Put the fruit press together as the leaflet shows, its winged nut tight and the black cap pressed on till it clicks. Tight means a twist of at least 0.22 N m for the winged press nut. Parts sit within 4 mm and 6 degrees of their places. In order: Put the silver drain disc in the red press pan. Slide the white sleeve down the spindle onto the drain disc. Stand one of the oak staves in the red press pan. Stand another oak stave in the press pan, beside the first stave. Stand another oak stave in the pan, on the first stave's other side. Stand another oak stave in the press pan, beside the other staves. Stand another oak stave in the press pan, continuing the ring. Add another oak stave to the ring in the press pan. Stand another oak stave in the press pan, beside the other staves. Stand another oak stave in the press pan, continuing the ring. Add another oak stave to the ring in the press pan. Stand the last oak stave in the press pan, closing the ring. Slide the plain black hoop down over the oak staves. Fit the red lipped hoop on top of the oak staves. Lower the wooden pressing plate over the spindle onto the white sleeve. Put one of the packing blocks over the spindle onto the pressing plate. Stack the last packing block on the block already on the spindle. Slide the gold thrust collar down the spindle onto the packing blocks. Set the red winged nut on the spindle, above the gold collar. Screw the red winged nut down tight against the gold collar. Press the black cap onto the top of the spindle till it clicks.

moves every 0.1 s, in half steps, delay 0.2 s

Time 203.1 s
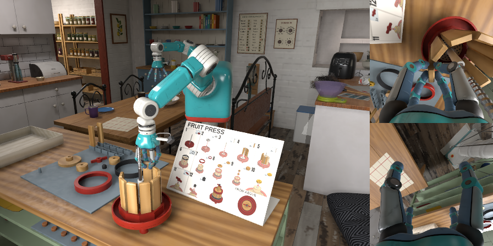C518 R454574737500600500484500401126t500427623i572500623m500572623r428500623e507523787 L469612477501600502548501412013t500513623i514500623m500486622r486500622e518521515

Lt501484491i477501486m504521487r518501490
Lt501484491i477501486m504521487r518501490
Lt501484491i477501486m504521487r518501490
Lt500492496i487501494m502511495r509501496
Lt500499500i499500500m500501500r501500500
Lt500502500i501500500m500499500r499500500
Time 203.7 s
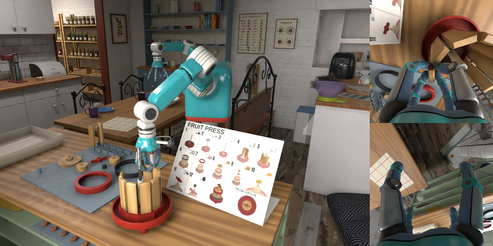C518 R454574737500600500484500401126t500427623i572500623m500572623r428500623e507523787 L468614477501600501548501412015t500514623i515500624m500486623r485500622e517522515

Lt500502500i503500500m500497500r497500500
Lt500503499i503500499m500497499r496500499
Lt500507500i507500500m500493500r493500500
Lt500508500i507500500m500493500r492500501
Lt500505500i505500500m500495500r495500501
Li502500500r499500501
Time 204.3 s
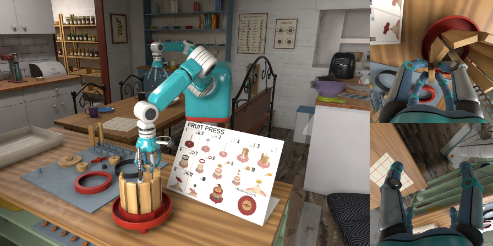C518 R454574737500600500484500401126t500427623i572500623m500572623r428500623e507523787 L468614477501600502548501412023t500518623i519500623m500482623r481500622e517522514

hold
Lt500499500
hold
L502484501
